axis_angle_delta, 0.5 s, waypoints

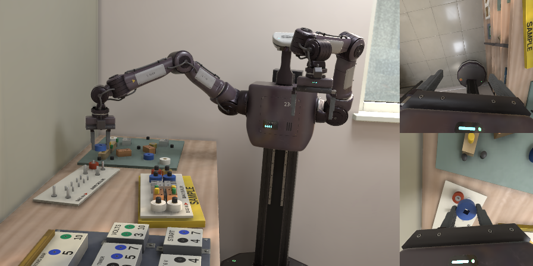R 466 -657 106, 0 1 -100, -55 83 1, 45. L 493 137 319, 0 0 -100, 0 -100 0, 110. Base. Camera 1984 175 560, -94 -26 -22, -28 96 5

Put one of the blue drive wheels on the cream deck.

right position: 7.1 2.6 -3.1; rotation: -0.03 -0.03 1.00 6.4; gripper: 4.1
left position: 0.0 0.0 0.0; rotation: -0.98 -0.22 0.05 0.1
base: 0.0 0.0 0.0
